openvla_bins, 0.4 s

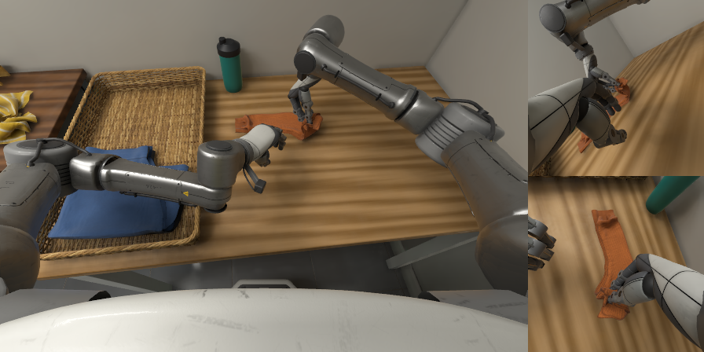R 136 -175 707, 36 77 52, -57 -26 78, 0, tips 17 45 136, 25 60 136, 7 59 136, -12 51 131. L 25 -63 639, 22 22 95, -53 84 -8, 38, tips 14 -23 134, 25 -77 135, 7 -78 135, -11 -78 132. Base. Head 0 58. Camera 1361, 0 -53 -85

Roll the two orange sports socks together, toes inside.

115 120 142 105 146 117 0 128 128 128 128 128 128 128 128 128 128 128 128 128 128 128 128 128 128 94 128 128 128 128 128 128 128 128 128 128 128 128 128 128 128 128 128
